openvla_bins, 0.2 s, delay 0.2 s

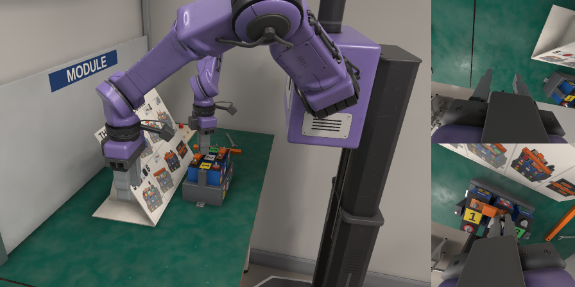R -39 19 1103, -3 90 44, -37 -42 83, 10. L -188 95 758, -3 90 44, 18 -42 89, 46. Base. Camera 1435, 3 -90 -44

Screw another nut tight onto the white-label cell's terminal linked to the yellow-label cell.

125 127 130 130 53 91 65 128 128 128 128 128 128 124 128 128 128
